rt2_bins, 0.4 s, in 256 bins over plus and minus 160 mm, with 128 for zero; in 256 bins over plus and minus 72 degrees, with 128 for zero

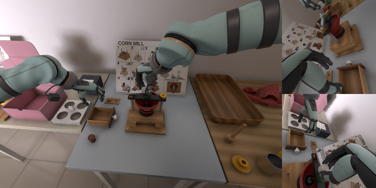R 504 -5 229, 0 1 -100, 78 62 1, 13, tips 12 24 104, 20 50 105, 5 49 105. L 521 202 141, 1 1 -100, -50 87 0, 46, tips 12 -10 105, 20 -68 105, 6 -69 105. Base. Camera 179 2 503, 73 1 -68, 1 -100 0

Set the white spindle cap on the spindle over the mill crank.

0 146 117 124 128 128 123 255 128 128 128 128 128 128 128 128 128 128 128 128 128 128 128 109 128 128 128 128 128 128 128 128 128 128 128 128
